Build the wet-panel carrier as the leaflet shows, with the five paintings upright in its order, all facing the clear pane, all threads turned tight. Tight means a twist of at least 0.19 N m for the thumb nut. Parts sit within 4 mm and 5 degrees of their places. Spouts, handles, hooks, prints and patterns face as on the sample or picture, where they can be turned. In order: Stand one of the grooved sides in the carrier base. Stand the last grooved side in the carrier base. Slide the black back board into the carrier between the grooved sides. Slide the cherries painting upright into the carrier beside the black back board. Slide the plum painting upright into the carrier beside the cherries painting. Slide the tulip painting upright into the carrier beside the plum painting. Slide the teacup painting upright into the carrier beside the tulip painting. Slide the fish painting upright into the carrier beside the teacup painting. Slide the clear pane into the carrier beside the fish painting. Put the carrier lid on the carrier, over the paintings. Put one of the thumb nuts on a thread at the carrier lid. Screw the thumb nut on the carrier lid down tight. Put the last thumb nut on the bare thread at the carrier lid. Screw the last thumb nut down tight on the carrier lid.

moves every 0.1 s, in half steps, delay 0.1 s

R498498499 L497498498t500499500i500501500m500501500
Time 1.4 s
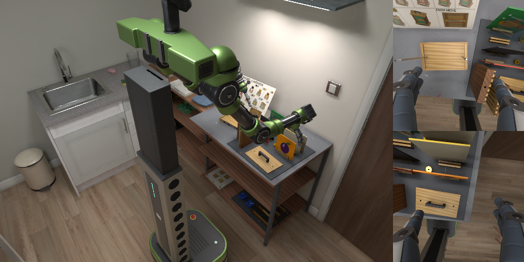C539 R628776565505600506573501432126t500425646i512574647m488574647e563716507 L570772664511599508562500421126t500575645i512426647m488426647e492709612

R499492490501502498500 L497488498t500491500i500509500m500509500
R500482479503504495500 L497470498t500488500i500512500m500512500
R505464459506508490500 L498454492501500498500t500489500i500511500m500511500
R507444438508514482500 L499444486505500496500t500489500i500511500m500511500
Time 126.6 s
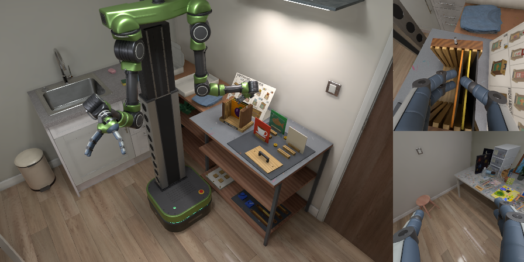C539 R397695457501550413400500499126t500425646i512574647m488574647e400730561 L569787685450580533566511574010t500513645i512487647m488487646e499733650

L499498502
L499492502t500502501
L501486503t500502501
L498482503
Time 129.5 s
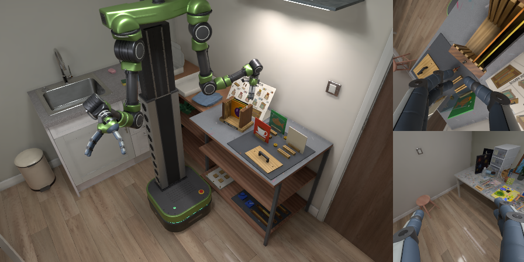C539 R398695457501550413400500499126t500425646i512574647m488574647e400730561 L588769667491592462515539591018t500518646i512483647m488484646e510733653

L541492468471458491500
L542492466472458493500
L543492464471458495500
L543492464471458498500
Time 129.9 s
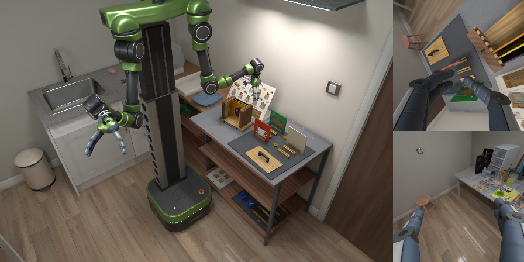C539 R398695457501550413400500499126t500425646i512574647m488574647e400730561 L595768661505585447496553585018t500518646i512483647m488484646e512732654

L546492464471456498500
L547492465472456501500
L547492465471456502500
L548492463472458505500
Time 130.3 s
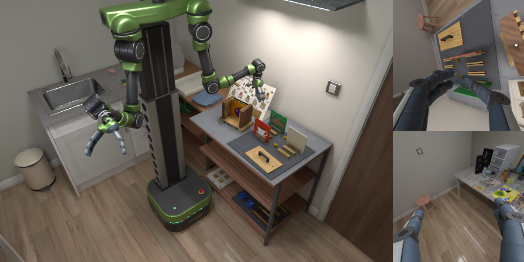C539 R398695457501550413400500499126t500425646i512574647m488574647e400730561 L603766655520576438477565572018t500518646i512483647m488484646e515732655

L550492464472458505500
L551492462473458508500
L551492462473458508500
L552492460474458510500
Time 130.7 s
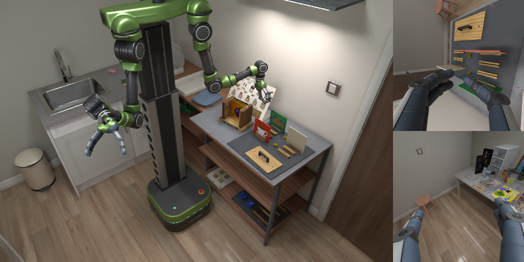C539 R398695457501550413400500499126t500425646i512574647m488574647e400730561 L612765648532567433459574554018t500518646i512483647m488484646e519731655

L552490460474458513500
L550492459473458515500
L551490458474458518500
L551492458474460518500
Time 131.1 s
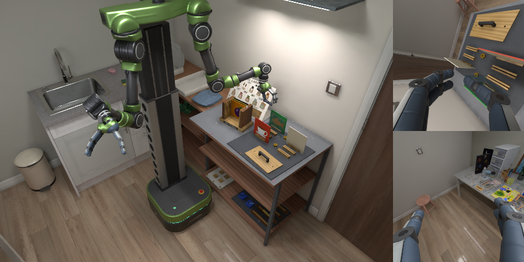C539 R398695457501550413400500499126t500425646i512574647m488574647e400730561 L619764642542561433445576534018t500518646i512483647m488484646e522730655

L552490456475460520500
L552490456474462522500
L550490455475462525500
L550490452475464525500
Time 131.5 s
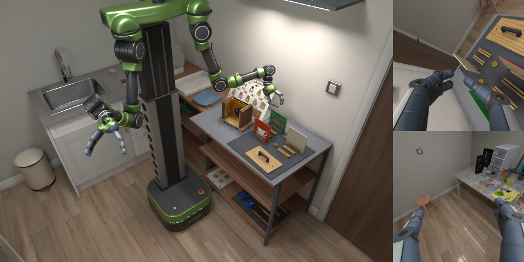C539 R398695457501550413400500499126t500425646i512574647m488574647e400730561 L629762634550557435430571507018t500518646i512483647m488484646e529728655

L548490451475464528500
L549490449477464529500
L547490448478466531500
L545490447478466531500
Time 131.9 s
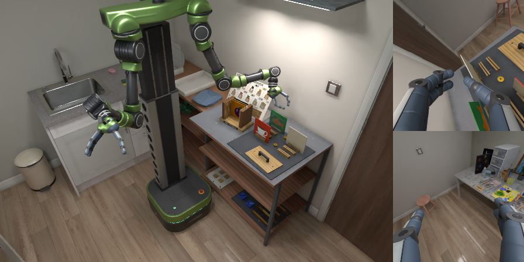C539 R398695457501550413400500499126t500425646i512574647m488574647e400730561 L637761626554557438421560486018t500518646i512483647m488484646e534727654

L545490447477468533500
L544490446477468533500
L545488445477470533500
L543490444477470533500
